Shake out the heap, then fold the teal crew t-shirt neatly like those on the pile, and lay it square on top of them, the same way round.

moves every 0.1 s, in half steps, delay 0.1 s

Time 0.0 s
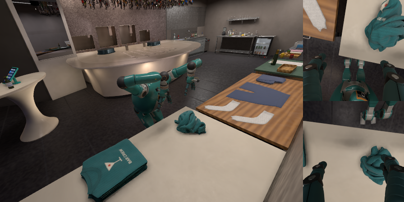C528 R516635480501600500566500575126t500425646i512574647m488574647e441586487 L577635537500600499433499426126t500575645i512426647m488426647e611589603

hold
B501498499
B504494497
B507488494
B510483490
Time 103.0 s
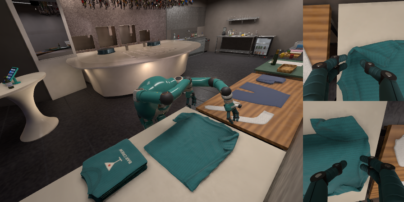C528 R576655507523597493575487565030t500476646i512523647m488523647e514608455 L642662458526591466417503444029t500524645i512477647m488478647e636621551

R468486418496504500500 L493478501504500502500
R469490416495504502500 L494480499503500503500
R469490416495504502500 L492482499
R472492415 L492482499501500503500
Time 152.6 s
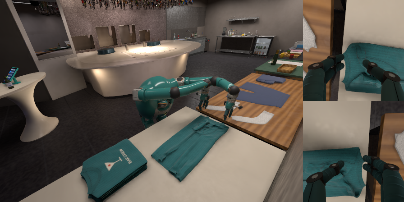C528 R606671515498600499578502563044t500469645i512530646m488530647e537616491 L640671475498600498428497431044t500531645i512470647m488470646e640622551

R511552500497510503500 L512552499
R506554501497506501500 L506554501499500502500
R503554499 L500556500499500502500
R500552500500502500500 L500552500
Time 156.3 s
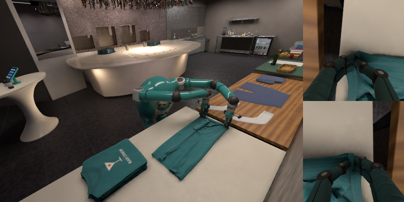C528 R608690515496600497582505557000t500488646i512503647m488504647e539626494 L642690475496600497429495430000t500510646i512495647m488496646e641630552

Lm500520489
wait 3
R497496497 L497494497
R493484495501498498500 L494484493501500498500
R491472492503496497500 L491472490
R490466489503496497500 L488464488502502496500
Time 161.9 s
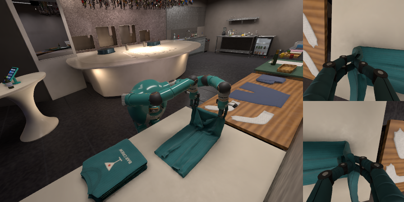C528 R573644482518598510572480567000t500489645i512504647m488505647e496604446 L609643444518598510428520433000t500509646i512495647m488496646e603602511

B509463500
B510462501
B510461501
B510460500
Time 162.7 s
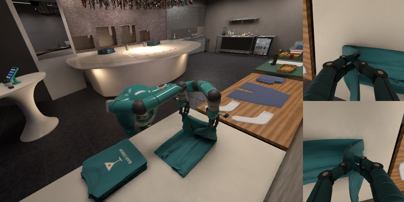C528 R548644459519598510572479567000t500489645i512504647m488505647e471604422 L584643420519598510429520433000t500509646i512495647m488496646e578602487

B509464500
B508466500
B508467500
B508469500
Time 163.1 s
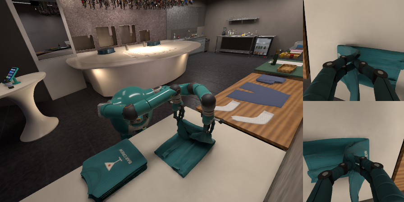C528 R537644448519598510572479567000t500489645i512504647m488505647e460604411 L572643409519598510429520433000t500509646i512495647m488496646e566602476

B508471500
B507473500
B506476500
B505479500
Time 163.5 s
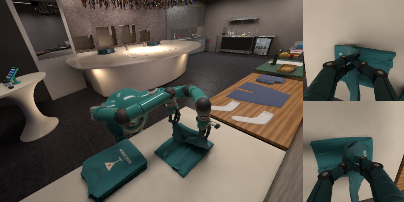C528 R528644439519598510572479567000t500489645i512504647m488505647e451604403 L564643400519598510429521433000t500509646i512495647m488496646e557602467

B505481500
B504484500
B503488500
B502491500
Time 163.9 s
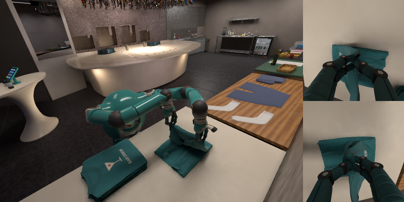C528 R523644434519598510572479567000t500489645i512504647m488505647e446604398 L558643395519598510429521433000t500509646i512495647m488496646e552602462

B502494500
hold
hold
hold
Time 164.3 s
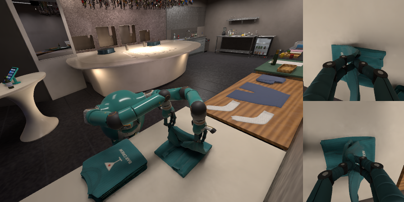C528 R522644433519598510572479567000t500489645i512504647m488505647e445604397 L557643394519598510429521433000t500509646i512495647m488496646e551602461

hold
hold
hold
hold
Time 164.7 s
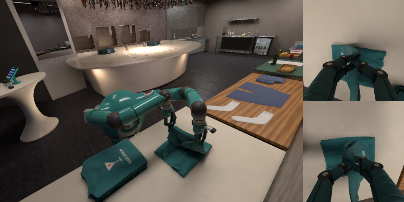C528 R522644433518598510572479567000t500489645i512504647m488505647e445604397 L557643394518598510429520433000t500509646i512495647m488496646e551602461

hold
R493508495503500499500 L493508497501500498500
R484518491504500495500 L484518491504500495500e489496486
R476528485508500492500 L476528485506500492500e482492481
R470532483510500491500 L469532482507500490500e476492474
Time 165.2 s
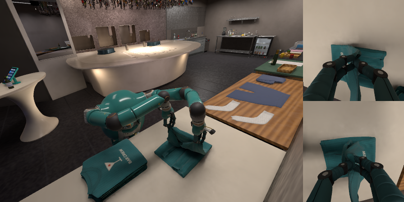C528 R520646432521597512571476566000t500490645i512504647m488505647e441607391 L555646393521597512429524434000t500509646i512495647m488496646e549602459

R470536483510500491500 L469536482508500491500e473498471
R472538483511500490500 L470538483508500491500e473502471
R474538484511500490500 L472538483507500490500i500520489
R474538484510498491500 L472540483507500490500
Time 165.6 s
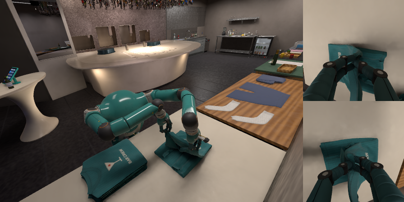C528 R514654428528594520569466564000t500490645i512504647m488505647e431615381 L549654389528594518431533435000t500508645i512496646m488496646e543602452

R474540484510498491500 L474542484508500491500
R474542484510500491500t500526485 L476542485508500491500
R476544485510500491500 L476542485507500488500
R478544486511500490500 L476542485507502488500
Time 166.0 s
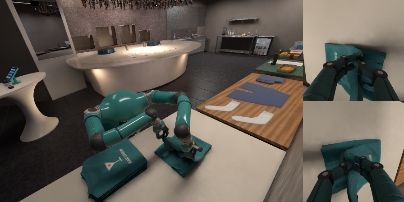C528 R508663425534590527566457561000t500490645i512504647m488505647e422625375 L543663386535591523434542437000t500508645i512496646m488496646e537607445

R478544486511500490500 L479544484507500490500
R480544487511500490500 L480544485507500490500
R481544487511500490500e454540484 L480544487507500488500
R481546487510500491500 L481546487507500488500
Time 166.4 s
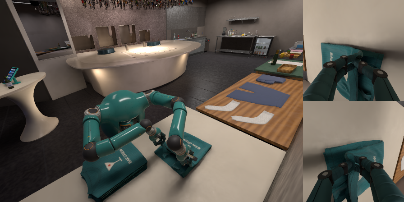C528 R504673422541584534562447557000t500490645i512504647m488505647e411635371 L539673383543586528438550440000t500508645i512497646m488496646e530613438

R483546488510500491500 L483546488507500490500
R485544489509500489500 L485544489507500490500
R490538493508498492500 L490538493506502492500
R493526495 L493526495
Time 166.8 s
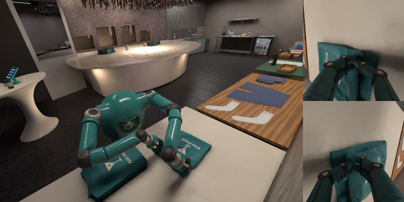C528 R501682420547579540558438554000t500490645i512504647m488505647e403644369 L535683381549581533442559443000t500508645i512497646m488496646e523621433

R498512499501500498500 L499512497
R500506500
R500502500 L500500500
hold
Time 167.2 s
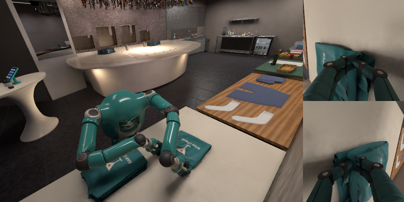C528 R500685419548578541557437553000t500490645i512504647m488505647e402645369 L535685380550580533442559444000t500508645i512497646m488496646e522622432

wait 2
R497500503 L496500500
R491498505 L491498500
R489498506 L488498501
R489498504i500479488 L490498502i500519489m500520489
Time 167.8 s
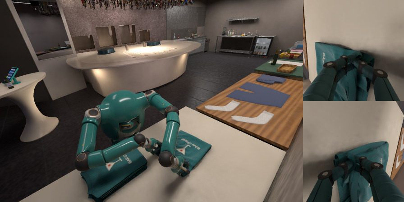C528 R499684420548578541557437553000t500490645i512504647m488505647e401645369 L534684380550580533442559444000t500508645i512497646m488496646e522621432

Rt500518490i500488492m500488492 Lt500482489i500511493m500511493
R497500501t500501498i500504498m500504498 L500500500500498500500t500499497i500495498m500496498
R499500502t500489501i500515500m500515500 L500500500t500512500i500484500m500485500
Rt500487501i500516500m500516500 Lt500515501i500483501m500483501
